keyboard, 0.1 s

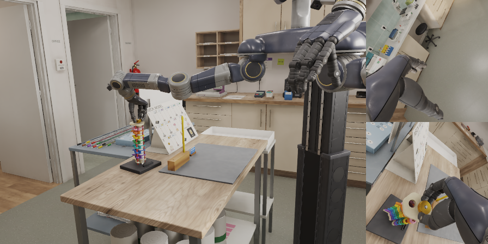R -239 309 1433, 0 100 0, 59 0 81, 24, tips 16 27 124, 25 65 125, 6 66 125, -10 43 56, -22 42 51. L 258 66 578, 0 100 0, 92 0 40, 96, tips 15 12 123, 21 -106 124, 4 -106 125, -13 -107 122, -28 -104 102. Base. Camera 565, -1 23 97, 100 4 0

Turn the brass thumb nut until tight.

R> x15
